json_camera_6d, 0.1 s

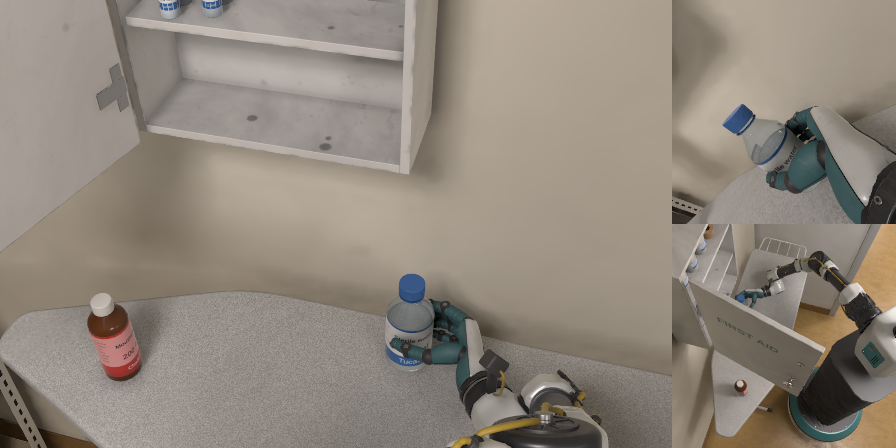R 109 148 1147, -84 -21 51, 52 -60 61, 58, tips 15 11 125, 20 84 125, 3 84 125, -13 84 122, -28 81 109. Camera 1860, -3 -73 -68
{"arm": {"position": [0.109, 0.148, 1.147], "rotation": [-0.175, -0.776, -0.606, 0.519, -0.596, 0.613], "gripper": 0.058, "thumb": [0.015, 0.011, 0.125], "index": [0.020, 0.084, 0.125], "middle": [0.003, 0.084, 0.125], "ring": [-0.013, 0.084, 0.122], "little": [-0.028, 0.081, 0.109]}}

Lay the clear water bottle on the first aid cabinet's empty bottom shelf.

{"arm": {"position": [0.104, 0.131, 1.131], "rotation": [-0.079, -0.778, -0.623, 0.529, -0.562, 0.635], "gripper": 0.044, "thumb": [0.016, 0.038, 0.120], "index": [0.020, 0.069, 0.124], "middle": [0.004, 0.076, 0.124], "ring": [-0.013, 0.080, 0.122], "little": [-0.027, 0.081, 0.109]}}
